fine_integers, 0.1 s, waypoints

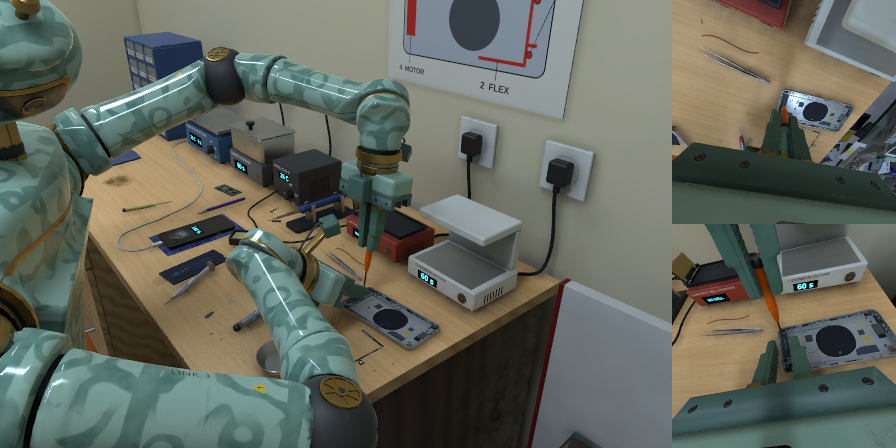R 572 74 30, 74 35 -58, 44 -90 0, 18. L 606 91 102, -12 -6 -99, 44 -90 0, 10. Base. Camera 346 -630 529, 24 85 -46, 96 -28 -2
57239,7380,2993,-25581,-5898,-13242,1836,60628,9138,10161,30233,7054,-2063,964,0,0,0

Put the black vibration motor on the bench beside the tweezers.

57182,7189,2593,-25651,-5946,-13164,1836,58906,8606,10161,30166,7030,-2131,86,-5,-1,11
